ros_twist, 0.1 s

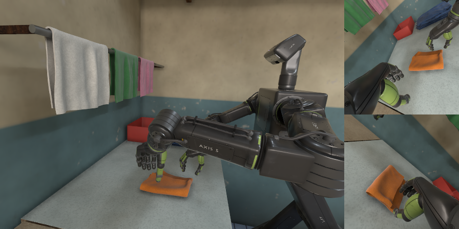R 401 142 77, 17 1 -98, 98 4 17, 45, tips 15 17 125, 21 76 125, 4 77 126, -12 77 121, -27 79 109. L 487 385 192, 5 -7 -100, -61 79 -9, 49, tips 14 -15 125, 21 -79 125, 4 -79 125, -13 -80 121, -28 -82 109. Base. Camera 325 858 487, 23 -95 -21, -97 -24 4

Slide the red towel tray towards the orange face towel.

right_twist: {linear: {x: 0.007, y: -0.094, z: 0.086}, angular: {x: 0.00, y: 0.00, z: 0.00}}
right_gripper: {position: 0.046}
right_thumb: {thumb_x: 0.000, thumb_y: 0.000, thumb_z: 0.000}
right_index: {index_x: 0.000, index_y: 0.000, index_z: 0.000}
right_middle: {middle_x: 0.000, middle_y: 0.000, middle_z: 0.000}
right_ring: {ring_x: 0.000, ring_y: 0.000, ring_z: 0.000}
right_little: {little_x: 0.000, little_y: 0.000, little_z: 0.000}
left_twist: {linear: {x: 0.000, y: 0.000, z: 0.000}, angular: {x: 0.00, y: 0.00, z: 0.00}}
left_gripper: {position: 0.049}
left_thumb: {thumb_x: 0.000, thumb_y: 0.000, thumb_z: 0.000}
left_index: {index_x: 0.000, index_y: 0.000, index_z: 0.000}
left_middle: {middle_x: 0.000, middle_y: 0.000, middle_z: 0.000}
left_ring: {ring_x: 0.000, ring_y: 0.000, ring_z: 0.000}
left_little: {little_x: 0.000, little_y: 0.000, little_z: 0.000}
cmd_vel: {linear: {x: 0.000, y: 0.000}, angular: {z: 0.00}}
